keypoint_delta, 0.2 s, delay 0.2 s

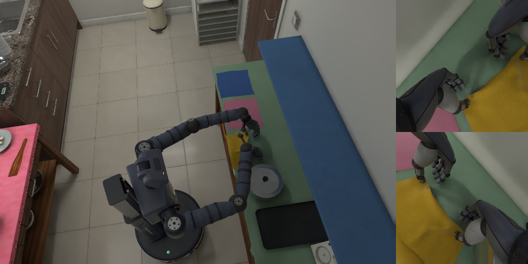R 250 1569 726, -17 98 -2, 91 17 39, 27, tips 15 26 124, 21 68 126, 4 68 125, -12 68 122, -28 70 109. L 257 1569 882, -17 99 -2, -97 -16 15, 27, tips 15 -26 124, 21 -68 126, 4 -68 125, -12 -68 121, -28 -70 109. Base. Camera 2378, -5 86 50, 100 6 0

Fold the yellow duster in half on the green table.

R503475503495500497503502501t500500500i500501500m500500500r500500500l501500500 L493473504496499500505500499t500500500i500500500m500500500r500500500l501501500 B500500500
